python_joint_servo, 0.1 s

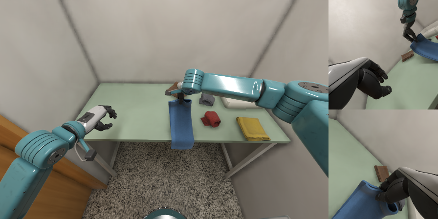R joints 88 31 -89 94 42 -73 75, 604 -131 954, 7 -1 -100, 99 -9 7, 1, tips 15 34 126, 22 49 125, 3 50 126. L joints 11 35 -13 139 21 -63 21, 469 182 986, 47 -17 -87, -82 30 -49, 20, tips 15 -29 124, 21 -64 125, 4 -64 125. Torso joints 308. Base. Head -5 46. Camera 148 -7 1365, 69 -6 -72, -9 -100 0
right.servo_j([1.532, 0.538, -1.559, 1.636, 0.737, -1.279, 1.315])
right.gripper.move(0.001)
right.move_thumb(0.015, 0.034, 0.126)
right.move_index(0.022, 0.049, 0.125)
right.move_middle(0.003, 0.050, 0.126)
left.servo_j([0.193, 0.604, -0.225, 2.435, 0.361, -1.101, 0.361])
left.gripper.move(0.020)
left.move_thumb(0.015, -0.029, 0.124)
left.move_index(0.021, -0.064, 0.125)
left.move_middle(0.004, -0.064, 0.125)
torso.move(0.308)
base.move(0.000, 0.000, 0.000)
head.move(-0.088, 0.803)

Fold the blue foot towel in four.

right.servo_j([1.512, 0.519, -1.563, 1.578, 0.720, -1.239, 1.299])
right.gripper.move(0.000)
right.move_thumb(0.019, 0.073, 0.108)
right.move_index(0.018, 0.026, 0.114)
right.move_middle(0.005, 0.039, 0.120)
